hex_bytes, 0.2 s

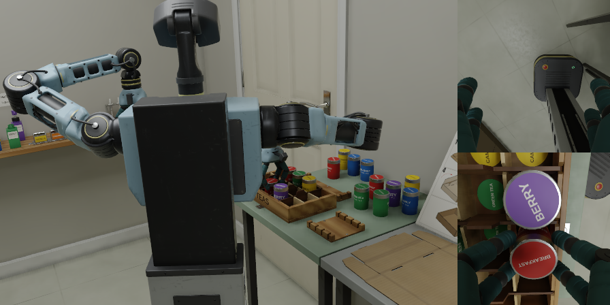R 104 573 1386, 0 100 -1, -89 -1 -46, 35, tips 19 -25 130, 19 26 130, -19 25 130, -19 -25 130. L -311 356 1364, 0 100 0, 100 0 -5, 112, tips 19 66 131, 19 -66 131, -19 -66 131, -19 66 131. Base. Camera 649, -2 31 95, 100 7 0

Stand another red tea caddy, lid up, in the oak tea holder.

8017FD7A78008008009967F97EA8078008158078008158078007EB807800800800800800800000800800800800800800800800800800800800800800800
